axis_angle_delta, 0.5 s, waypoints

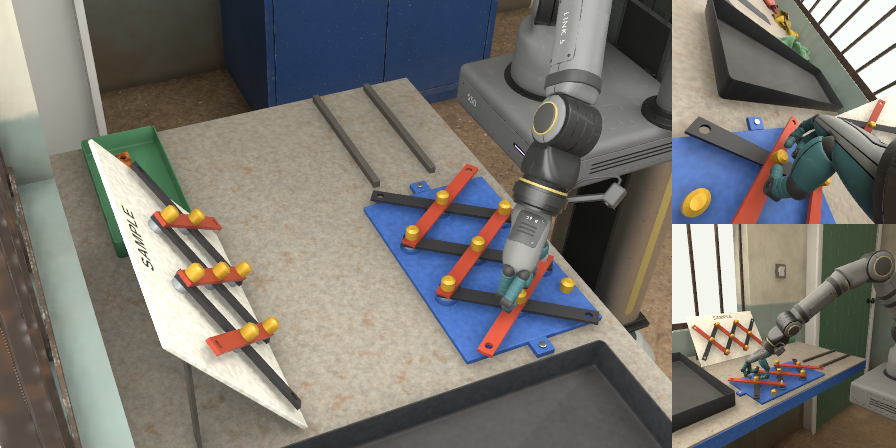R 385 420 30, 0 0 -100, 82 57 0, 17, tips 14 19 90, 14 60 91, 6 37 61. Base. Camera 907 1035 830, -31 -68 -66, -92 40 2

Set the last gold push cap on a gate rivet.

position: -6.3 -0.6 1.8; gripper: 1.7; thumb: 0.0 0.0 0.0; index: 0.0 -0.1 0.0; middle: 0.0 0.0 0.1
base: 0.0 0.0 0.0
